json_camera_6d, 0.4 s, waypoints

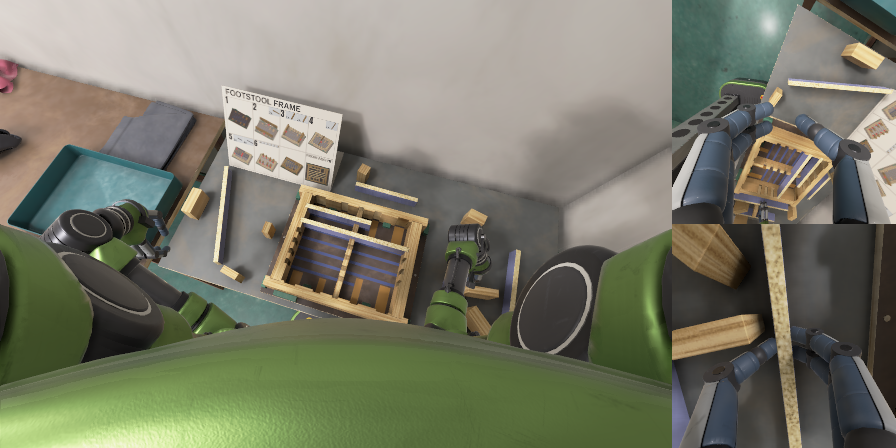R 400 183 953, -7 57 82, -96 -27 10, 10, tips 0 -14 144, 12 13 147, -12 13 147. L -419 39 697, 0 36 93, -3 -93 36, 24, tips 0 21 146, 12 -20 146, -12 -20 146. Base. Head 0 69. Camera 1778, 0 -36 -93
{"right": {"position": [0.400, 0.183, 0.953], "rotation": [-0.282, 0.774, -0.567, -0.957, -0.272, 0.105], "gripper": 0.010, "thumb": [0.000, -0.014, 0.144], "index": [0.012, 0.013, 0.147], "middle": [-0.012, 0.013, 0.147]}, "left": {"position": [-0.419, 0.039, 0.697], "rotation": [-0.999, 0.031, -0.012, -0.033, -0.933, 0.359], "gripper": 0.024, "thumb": [0.000, 0.021, 0.146], "index": [0.012, -0.020, 0.146], "middle": [-0.012, -0.020, 0.146]}, "base": [0.000, 0.000, 0.000], "head": [-0.002, 1.201]}

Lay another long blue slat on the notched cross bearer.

{"right": {"position": [0.400, 0.169, 0.917], "rotation": [-0.282, 0.774, -0.567, -0.957, -0.272, 0.105], "gripper": 0.000, "thumb": [0.000, 0.008, 0.133], "index": [0.012, -0.006, 0.137], "middle": [-0.012, -0.007, 0.138]}, "left": {"position": [-0.420, 0.039, 0.698], "rotation": [-0.999, 0.030, -0.013, -0.033, -0.933, 0.359], "gripper": 0.024, "thumb": [0.000, 0.021, 0.146], "index": [0.012, -0.020, 0.146], "middle": [-0.012, -0.020, 0.146]}, "base": [0.001, 0.000, 0.001], "head": [0.002, 1.186]}
